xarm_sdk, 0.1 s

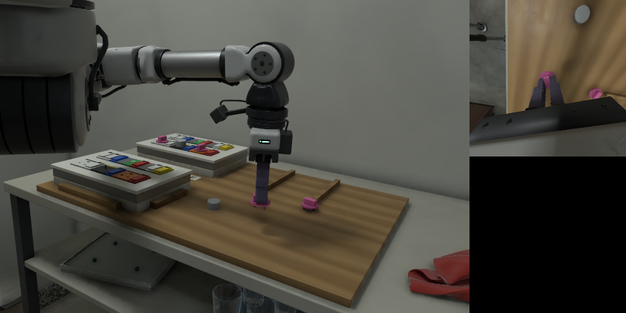R 593 -51 89, 0 0 -100, 81 58 0, 11. Base. Camera 59 -440 339, 73 62 -27, 66 -75 5
arm.set_servo_cartesian([592.9, -51.1, 88.8, 179.9, 0.2, 125.5])
arm.set_gripper_position(82)
base.move(0.0, 0.0, 0.0)

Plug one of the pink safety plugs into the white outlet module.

arm.set_servo_cartesian([581.2, -4.3, 107.8, 180.1, -0.2, 152.0])
arm.set_gripper_position(0)
